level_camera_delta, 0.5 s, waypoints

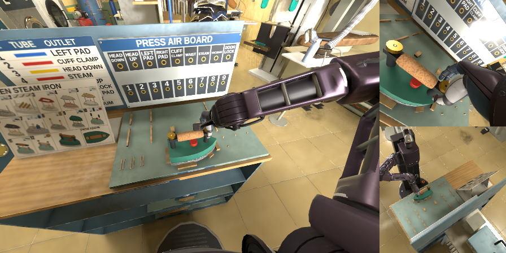R 61 358 311, 0 100 0, -21 0 98, 38, tips 13 15 105, 20 64 106, 5 66 105, -9 34 55, -18 33 50. Base. Head -6 47. Camera 519, 0 73 68, 100 0 0

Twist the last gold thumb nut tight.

R511501524500500500498t501500500i500499499m501496500r500500499l500501499 B500500500
